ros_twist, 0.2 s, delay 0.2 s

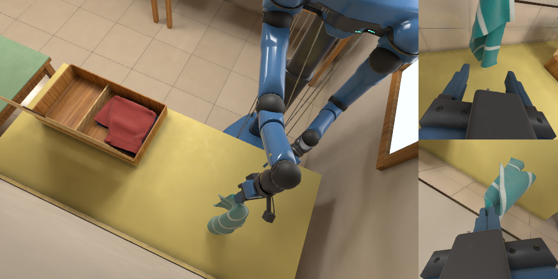R 750 -101 559, 24 -29 -93, -52 77 -37, 5. L 526 23 315, 84 -43 -34, -45 -89 0, 70. Base. Camera 957 -205 1403, -39 -7 -92, -38 92 9

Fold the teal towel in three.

right_twist: {linear: {x: -0.013, y: 0.007, z: -0.006}, angular: {x: -0.32, y: 0.19, z: 0.03}}
right_gripper: {position: 0.000}
left_twist: {linear: {x: 0.000, y: 0.000, z: 0.000}, angular: {x: 0.00, y: 0.00, z: 0.00}}
left_gripper: {position: 0.070}
cmd_vel: {linear: {x: 0.000, y: 0.000}, angular: {z: 0.00}}
